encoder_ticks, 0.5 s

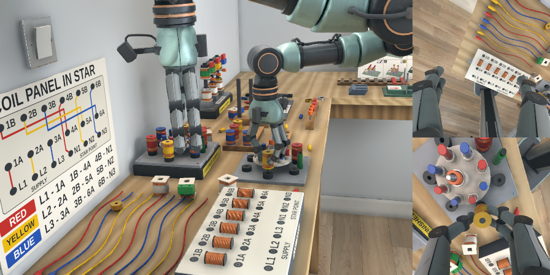R joints -7 1 95 1 -89 -131, 376 -244 867, -2 0 -100, -66 75 1, 17, tips 0 -18 145, 12 18 146, -12 15 146. L joints 39 -14 69 -11 -109 95, 599 129 1081, 0 0 -100, 0 -100 0, 126, tips 0 75 145, 12 -74 147, -12 -74 147. Torso joints 915. Base. Camera 639 792 1288, -10 -94 -32, -99 13 -5
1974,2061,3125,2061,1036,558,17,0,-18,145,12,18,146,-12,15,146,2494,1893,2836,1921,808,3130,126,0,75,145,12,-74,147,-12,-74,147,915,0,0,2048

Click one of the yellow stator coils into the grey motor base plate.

1986,2060,3059,2058,1085,556,2,0,21,118,12,-18,126,-12,-19,127,2497,1893,2831,1922,810,3132,126,0,75,145,12,-74,147,-12,-74,147,915,0,0,2048
